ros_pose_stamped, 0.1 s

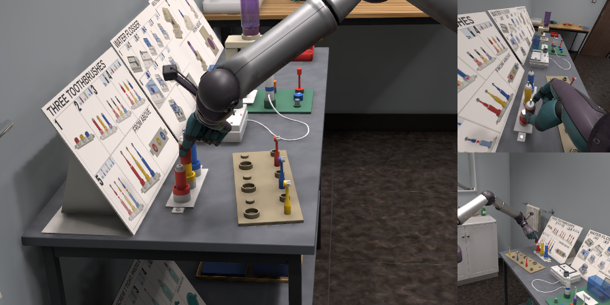R 734 -90 127, 46 -23 -86, -45 -89 0, 10, tips 16 28 124, 16 62 125, 7 45 63, -10 43 56, -22 42 51. Base. Camera 817 1308 718, -11 -91 -40, -99 14 -5
pose: {position: {x: 0.7340, y: -0.0896, z: 0.1266}, orientation: {x: 0.937, y: -0.223, z: 0.261, w: 0.061}}
gripper: {position: 0.0104}
thumb: {thumb_x: 0.0158, thumb_y: 0.0283, thumb_z: 0.1240}
index: {index_x: 0.0160, index_y: 0.0623, index_z: 0.1252}
middle: {middle_x: 0.0068, middle_y: 0.0450, middle_z: 0.0627}
ring: {ring_x: -0.0105, ring_y: 0.0432, ring_z: 0.0555}
little: {little_x: -0.0220, little_y: 0.0416, little_z: 0.0507}
base: {forward: 0.0000, left: 0.0000, turn_left: 0.000}

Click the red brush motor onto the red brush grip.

pose: {position: {x: 0.7358, y: -0.0908, z: 0.1258}, orientation: {x: 0.937, y: -0.223, z: 0.261, w: 0.061}}
gripper: {position: 0.0000}
thumb: {thumb_x: 0.0165, thumb_y: 0.0412, thumb_z: 0.1201}
index: {index_x: 0.0176, index_y: 0.0493, index_z: 0.1207}
middle: {middle_x: 0.0067, middle_y: 0.0446, middle_z: 0.0629}
ring: {ring_x: -0.0102, ring_y: 0.0427, ring_z: 0.0557}
little: {little_x: -0.0213, little_y: 0.0408, little_z: 0.0513}
base: {forward: 0.0000, left: -0.0001, turn_left: 0.000}
